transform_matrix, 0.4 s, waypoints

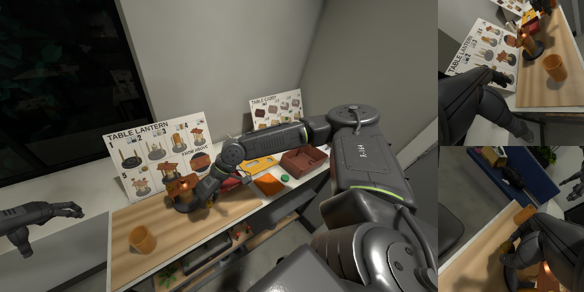R 362 -136 130, 1 -1 -100, -10 100 -1, 11, tips 12 23 105, 12 55 105, 5 38 52, -9 36 47, -18 35 43. L 438 234 206, 0 0 -100, -53 85 0, 81, tips 13 11 103, 20 -89 104, 5 -90 105, -9 -34 55, -18 -33 50. Base. Camera 126 -41 590, 67 -37 -64, -49 -87 0
right matrix: -0.995 -0.097 0.009 0.362 -0.097 0.995 -0.008 -0.136 -0.009 -0.009 -1.000 0.130; gripper: 0.011; thumb: 0.012 0.023 0.105; index: 0.012 0.055 0.105; middle: 0.005 0.038 0.052; ring: -0.009 0.036 0.047; little: -0.018 0.035 0.043
left matrix: -0.850 -0.526 -0.002 0.438 -0.526 0.850 0.000 0.234 0.002 0.001 -1.000 0.206; gripper: 0.081; thumb: 0.013 0.011 0.103; index: 0.020 -0.089 0.104; middle: 0.005 -0.090 0.105; ring: -0.009 -0.034 0.055; little: -0.018 -0.033 0.050
base: 0.000 0.000 0.000

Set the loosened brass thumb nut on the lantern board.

right matrix: -0.989 0.150 -0.002 0.357 0.150 0.989 -0.002 -0.135 0.002 -0.002 -1.000 0.038; gripper: 0.000; thumb: 0.013 0.038 0.100; index: 0.015 0.038 0.100; middle: 0.005 0.038 0.053; little: -0.018 0.034 0.043
left matrix: -0.850 -0.526 -0.002 0.439 -0.526 0.850 -0.001 0.235 0.002 0.000 -1.000 0.206; thumb: 0.013 0.010 0.103
